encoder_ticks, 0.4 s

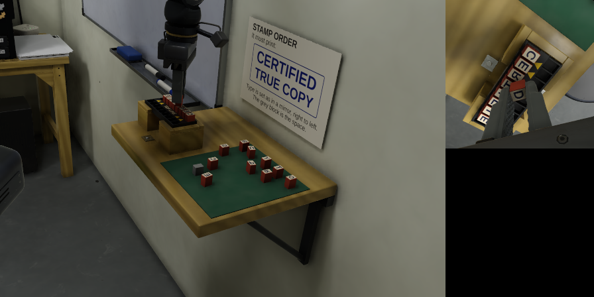R joints 42 42 82 0 57 50, 416 -322 936, -1 1 -100, -100 3 2, 16. Torso joints 528. Base. Camera -500 -464 1304, 88 3 -47, 9 -99 9
2526,2527,2984,2044,2691,2618,16,528,0,0,2048

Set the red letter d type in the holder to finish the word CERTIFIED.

2435,2571,2911,2055,2719,3190,0,528,0,0,2048
